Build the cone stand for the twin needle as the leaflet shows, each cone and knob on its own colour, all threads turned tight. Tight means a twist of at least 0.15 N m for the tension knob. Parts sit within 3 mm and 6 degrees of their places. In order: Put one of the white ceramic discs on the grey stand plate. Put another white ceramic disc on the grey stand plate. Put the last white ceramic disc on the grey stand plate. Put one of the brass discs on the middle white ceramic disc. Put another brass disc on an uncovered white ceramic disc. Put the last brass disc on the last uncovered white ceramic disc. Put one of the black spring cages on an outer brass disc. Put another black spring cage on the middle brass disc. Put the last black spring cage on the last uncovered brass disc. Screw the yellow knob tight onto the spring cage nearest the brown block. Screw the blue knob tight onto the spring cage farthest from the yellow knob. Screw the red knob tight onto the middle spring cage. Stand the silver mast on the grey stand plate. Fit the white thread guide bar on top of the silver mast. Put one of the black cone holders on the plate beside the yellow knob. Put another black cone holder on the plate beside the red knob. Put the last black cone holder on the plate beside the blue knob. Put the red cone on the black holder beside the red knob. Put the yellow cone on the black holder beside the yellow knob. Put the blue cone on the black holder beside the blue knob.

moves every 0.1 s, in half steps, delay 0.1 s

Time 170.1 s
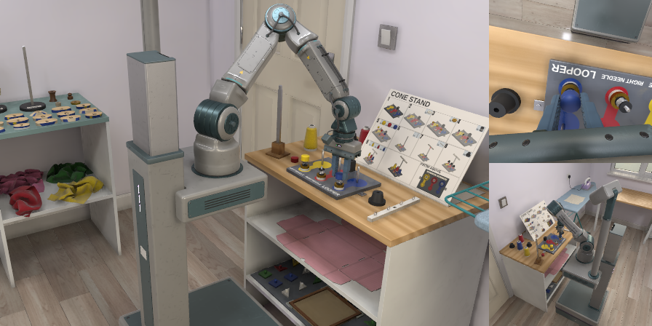C523 R582677639501600500429500571029e530561681

hold
hold
hold
R499502499499502501515
hold
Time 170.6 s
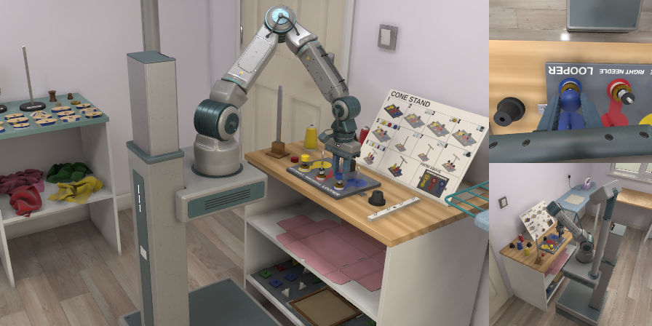C523 R582677639501600500437500578029e530562682

hold
hold
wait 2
R500474503501496501500
R497452508503490500500
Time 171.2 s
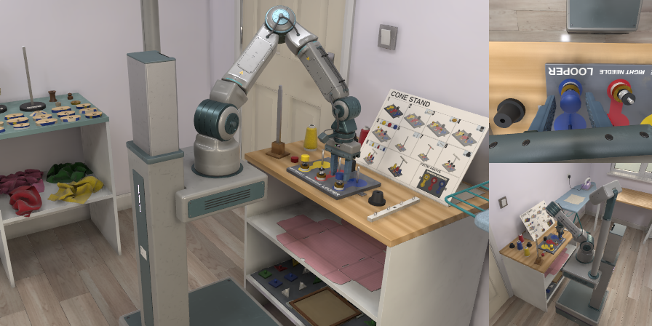C523 R582678639500600500438501579044e530562683

R487446527501470499500e449464499
R476460545500448500500
R473474559500436500500
R473484559500434500500
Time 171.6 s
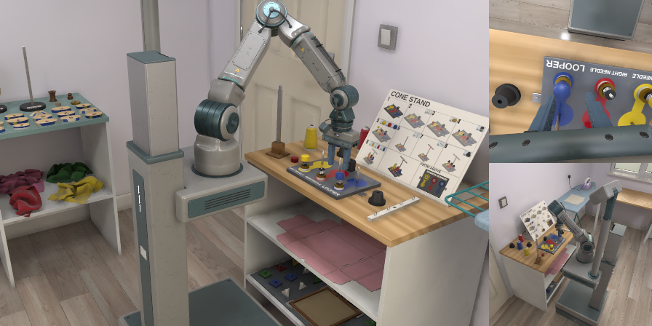C523 R580669644500600500424500565044e522556682

R470492559500434500500
R472496560500434500500
R470500559501434501500
R472502557501434501500
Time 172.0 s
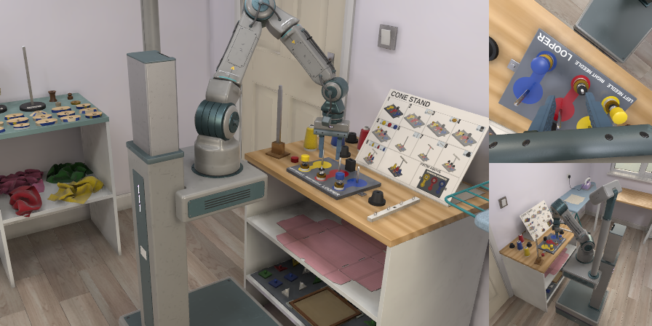C523 R574666656500600500403500525044e512550680

R473502559500434500500
R473502559500434500500
R472502560500434500500
R472504557500434500500
